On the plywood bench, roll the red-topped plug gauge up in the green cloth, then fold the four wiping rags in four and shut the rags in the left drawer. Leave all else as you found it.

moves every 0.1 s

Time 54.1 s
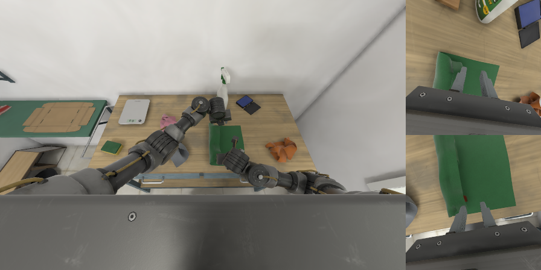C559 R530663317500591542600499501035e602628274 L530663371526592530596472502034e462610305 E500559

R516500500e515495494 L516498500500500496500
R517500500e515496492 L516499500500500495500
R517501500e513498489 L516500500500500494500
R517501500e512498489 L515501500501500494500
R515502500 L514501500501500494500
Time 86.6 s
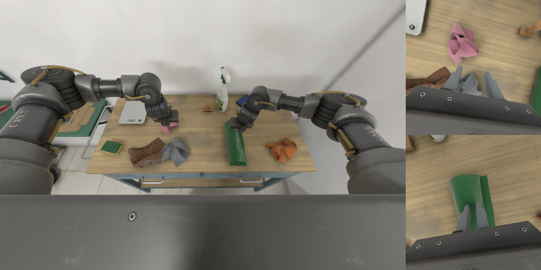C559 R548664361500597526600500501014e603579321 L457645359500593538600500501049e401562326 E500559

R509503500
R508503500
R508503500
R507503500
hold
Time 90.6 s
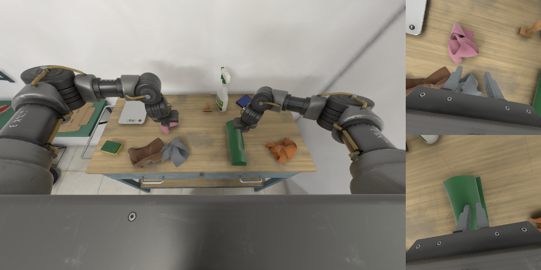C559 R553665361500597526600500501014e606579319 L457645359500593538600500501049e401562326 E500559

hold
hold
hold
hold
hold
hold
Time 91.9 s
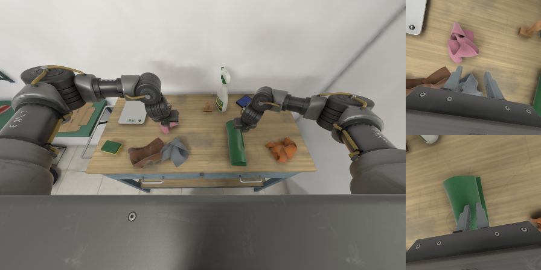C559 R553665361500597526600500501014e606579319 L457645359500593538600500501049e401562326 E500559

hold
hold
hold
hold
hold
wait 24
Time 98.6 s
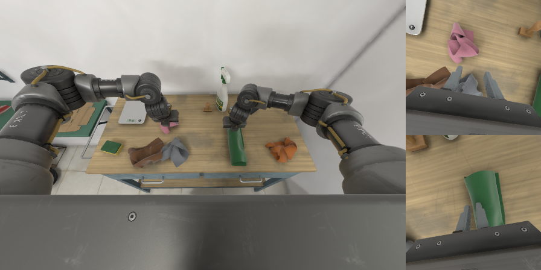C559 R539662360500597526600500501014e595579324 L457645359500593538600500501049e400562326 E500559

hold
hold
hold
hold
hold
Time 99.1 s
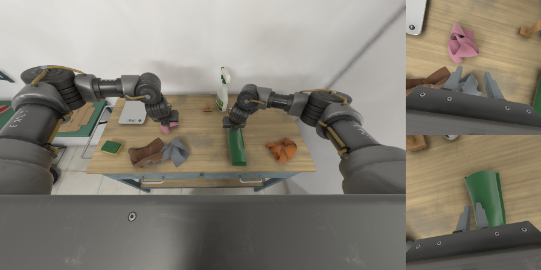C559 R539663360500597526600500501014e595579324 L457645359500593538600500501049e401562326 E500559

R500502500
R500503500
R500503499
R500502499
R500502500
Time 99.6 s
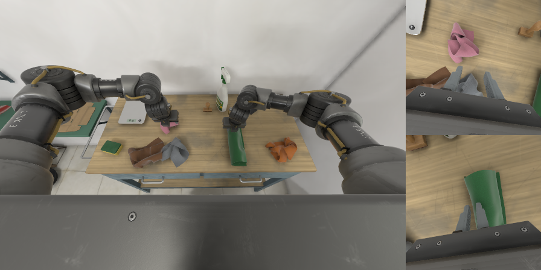C559 R539664360500597526600500501014e595580324 L457645359500593538600500501049e401562326 E500559

R500501500
hold
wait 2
R500501500
R500502500
R500502500
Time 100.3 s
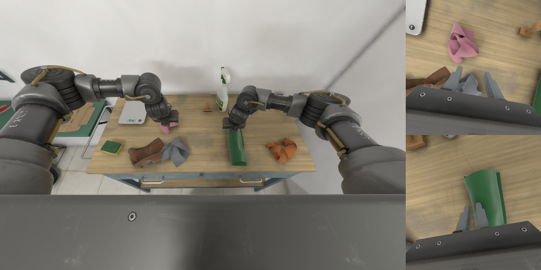C559 R539664360500597526600500501014e594580324 L457645359500593538600500501049e401562326 E500559

R502502500
R505501500
R507501499
R508501499
R509502500
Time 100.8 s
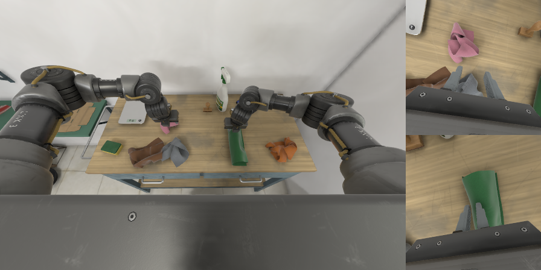C559 R542664360500597526600500501014e596580323 L458645359500593538600500501049e401562326 E500559

R509502500
R509502500
R509502500
R509502500
R509502500
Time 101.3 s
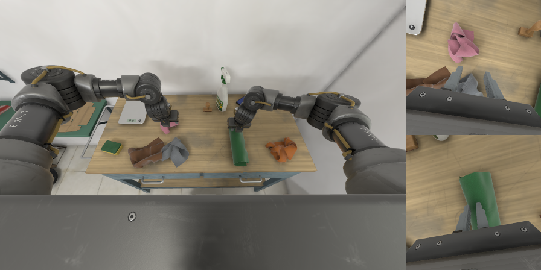C559 R546664361500597526600499501014e600580322 L457645359500593538600500501049e401562326 E500559

R509502500
R508502500
R509502500
R509502500
R510502500
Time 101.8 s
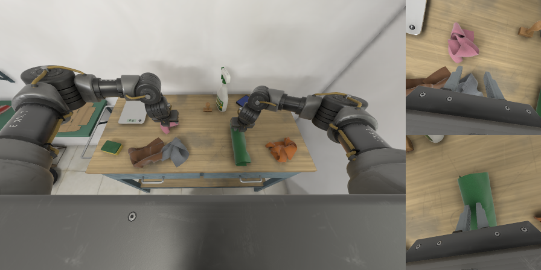C559 R550664361500597526600500501014e604580320 L458645359500593538600500501049e401562326 E500559

R509502500
R509502500
R508501499500499501500
R508501499
R508501500500500500500
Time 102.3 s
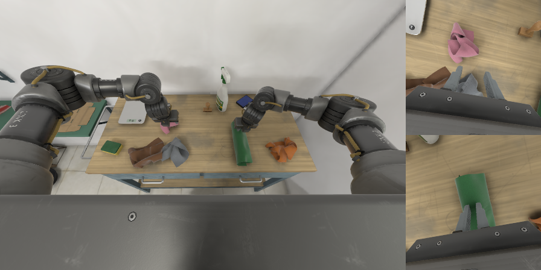C559 R554664360499597526600500502014e608579318 L458645359500593538600500501049e401562326 E500559

R509502500
R509502500
R510502500
R509502500
R510502500
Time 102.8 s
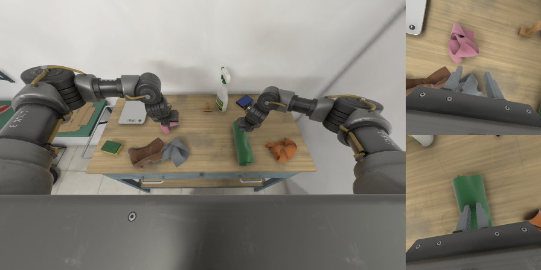C559 R558664361499597526600500502014e611579317 L457645359500593538600500501049e401562326 E500559

R509502500
R509502500
R508502500
R507501500
hold
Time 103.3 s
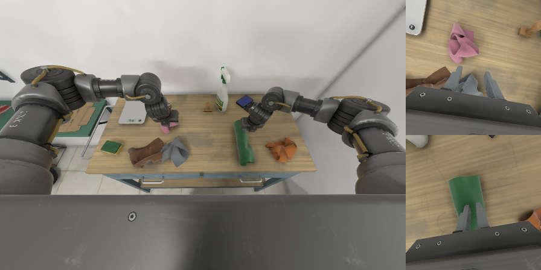C559 R562664361499597526600500502014e614579315 L458645359500593538600500501049e401562326 E500559

R502501500
hold
hold
L501501500501502501500
R500500500 L502502500502504502500
R500499500 L503504501503508502500
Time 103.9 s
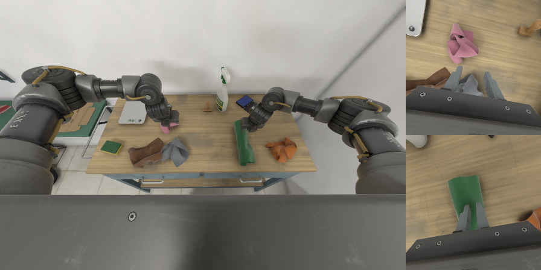C559 R562664361499597526600500502014e614579315 L458645359499592539600501498049e401562326 E500559

R500497500 L505505501504511503500
R500495500 L505506501506515503500
R500494500 L506507501507518504500
R500494500 L506507501508518504500
R499494500 L506507501508518504500
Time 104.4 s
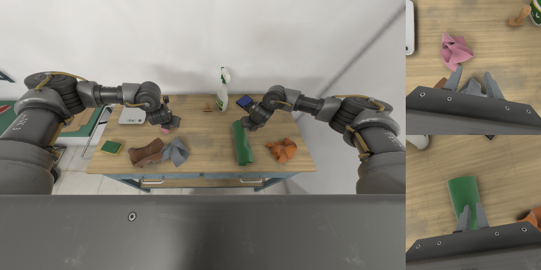C559 R563663361500597526600500502014e614577315 L460648360504589546597508476049e399566324 E500559

R500494500 L506507501508519504500
R500494500 L506507501508519504500e487505493
R500493500 L505506501508519504500
R500492500 L505504501508519504500
R500492500 L504505500508519504500
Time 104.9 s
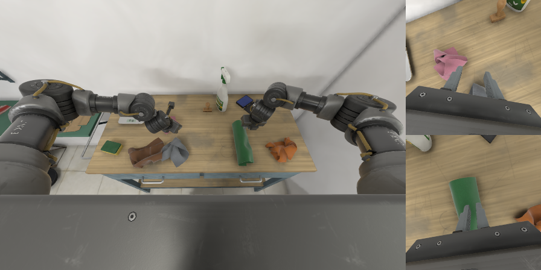C559 R562659361500597526600500502014e615576316 L463651361515582555581521446049e393569321 E500559

R500492500500500500503 L503504500508519504500
R500493500 L502504500508518504500
R500492499500499500509 L502503498509517505497
R498491497502497502500 L501502493511515507500e487506491
R496490495505494503506 L501501485513514508495e489507491
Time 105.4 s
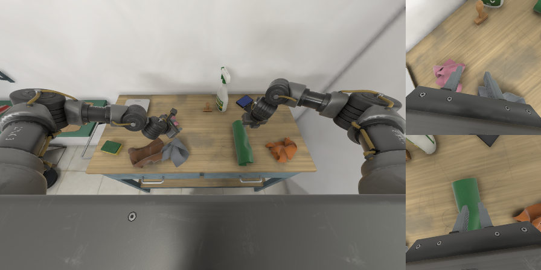C559 R562655360499596526600500503023e616574315 L465653360525576560562535430049e386573316 E500559

R494489491508490505500 L500500475514513508500
R492488489510486506505 L500499467514512508500
R491489487511485506500 L499499465512510507500e487532476
R490490488511486506505 L499499466510508507496e489543470
R490491488510487507500 L498499468510507506500e494550466
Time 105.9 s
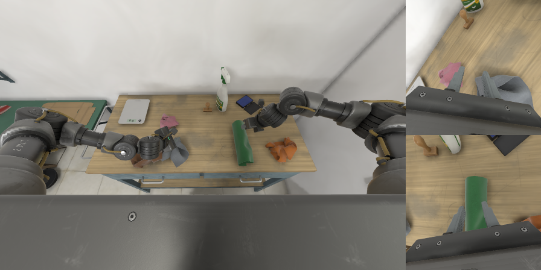C559 R558650355483590540596507525039e627575306 L465653345529565570539559429040e380585306 E500559

R490491488510486507500 L498500468510507505500
R490491487511485507504 L498500467510507506500
R489491485512485507500 L499500465510508506500e505552454
R489491484512485508505 L499501464511508506496e500549444
R488491484512484507500 L497501465512508507500e497542438
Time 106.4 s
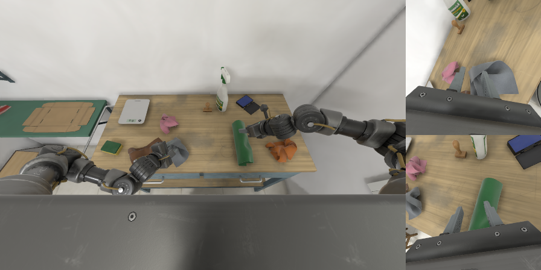C559 R553645348461578549586511550048e638578292 L464653327533558575523572435036e379609286 E500559

R487491483512484507504 L498501465514507508500e500538435
R486492482511485507500 L498502465515504508500e506537431
R485493481511485508503 L498506466517499508500e513535428
R485493480511485507500 L498510468518495509500e519531427
R485493479511486507500 L497514468519494509500e522525429
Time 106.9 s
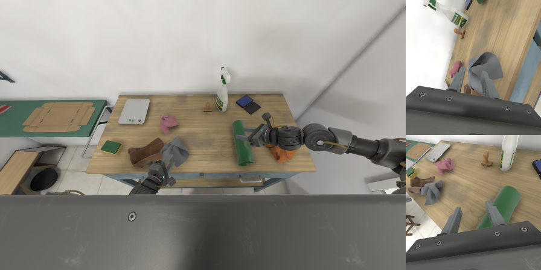C559 R547641340442564550570509571055e644581280 L463655312530544585509587451036e383626252 E500559

R483494478511486507500 L497518468518493509500e524519432
R484495479510487506505 L497522472516494508500e523513442
R485495481509489505500 L498526479512495506500e522508453
R489497485506491504500 L499526491507497503500e517505468
R493499490504494503500 L502522502503499501500e513504481
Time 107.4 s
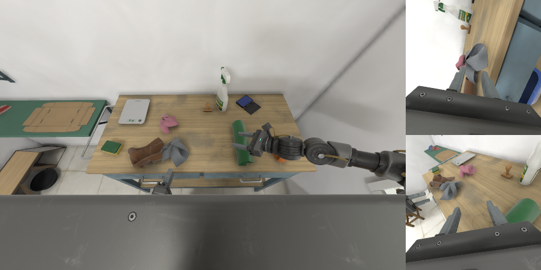C559 R539638330425549544551501586060e646584274 L461667299516523596500597477036e394632226 E500559

R496500495 L502516508e509503490
L501511508e505502495
L501506505e503500497
hold
L500500501
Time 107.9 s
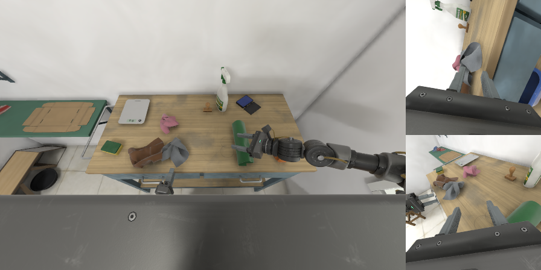C559 R538638328423547543549500587060e646585273 L462672301516522596500597478036e397633223 E500559

hold
hold
L500500498498500500503
L500500496495500501513
L500500495490500502500
L500501494487499503516
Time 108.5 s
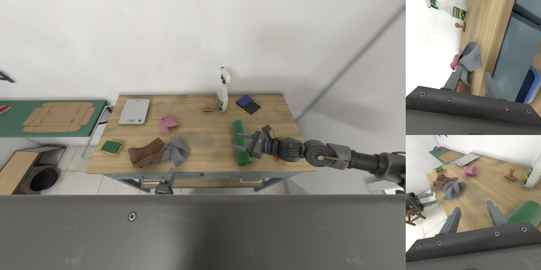C559 R538639328423547543549500587060e646585273 L462672301516527595499596473049e395632223 E500559

L500503496483499504500
L501507499480499504510
L503512506480499505500
L505518512481500504509
R500500500 L506521516484500503500
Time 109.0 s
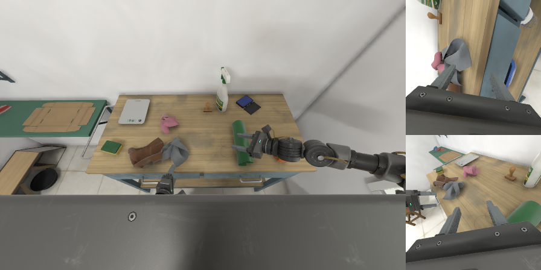C559 R538639328423547543549500587060e646585274 L463677302511558581493582443082e398634225 E500559

L505522515488499503500
L503518510493499502500
L501513505
L500507502e496500508
L500504501e496500506
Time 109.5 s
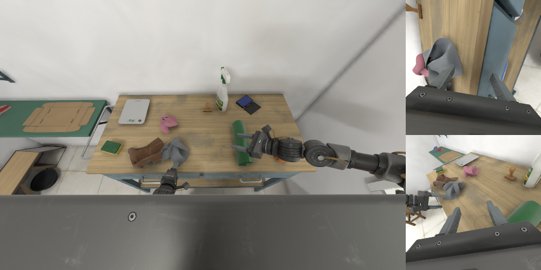C559 R538638328423547543549500587060e646585273 L464685306509567574491574434082e401636232 E500559

L500502501e497500503
hold
hold
hold
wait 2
L500501500
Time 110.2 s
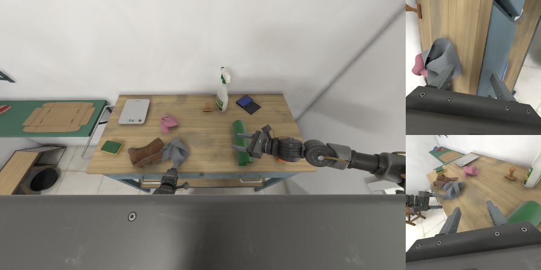C559 R538638328423547543549500587060e646585273 L464685306509567574491574434082e400636232 E500559

L500502500
L500502499
L500503499
L500504499
L500504500
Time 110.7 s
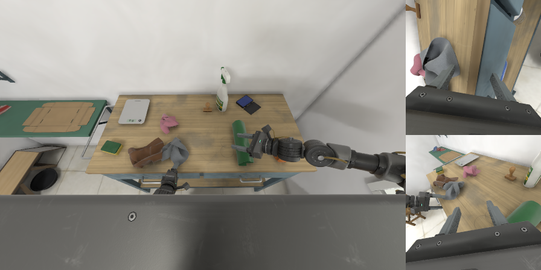C559 R538638328423547543549500587060e646585273 L464687306509567574491574434082e400636232 E500559

L500503500
L500502500
L500500500
hold
hold
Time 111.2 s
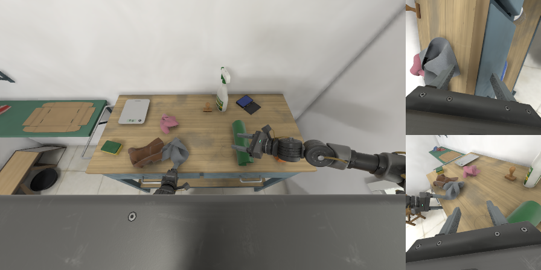C559 R538638328423547543549500587060e646585273 L464687306509567574491574434082e400636232 E500559

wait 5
L500501500
hold
hold
L500501498
L499501497
L499501495
L499502494
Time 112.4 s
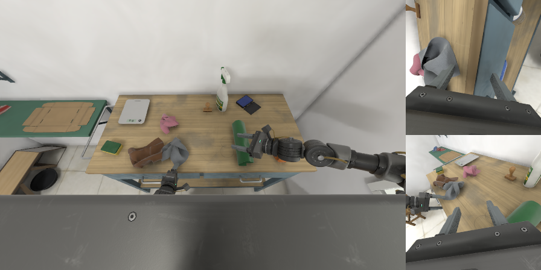C559 R538638328423547543549500587060e646585273 L464687305509567574491574434082e400636232 E500559

L500501493
L499501492
L499501492
L499502492
L499502492
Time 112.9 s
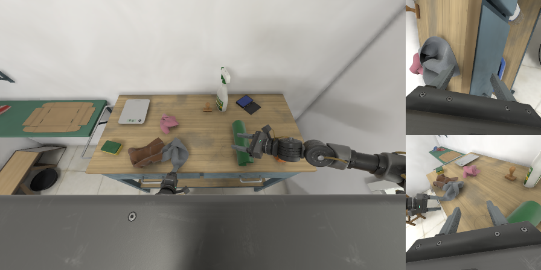C559 R538638328423547543549500587060e646585273 L464687302509567574491575434083e400635229 E500559

L499501492
L499501492
L500502493
L500502493
L499502492
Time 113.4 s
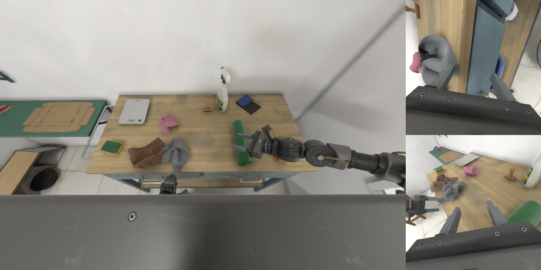C559 R538638328423547543549500587060e646585273 L464687299509566574491575434083e400635226 E500559

L499502491
L499502492
L499501494
L499502496
L500502498
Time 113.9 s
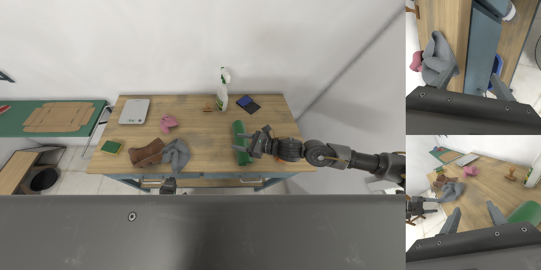C559 R538638328423547543549500587060e646585273 L464687296509566574491575434082e400634224 E500559

hold
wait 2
L500502498499501500497
L500502497
L500502496498501499487
L500500498
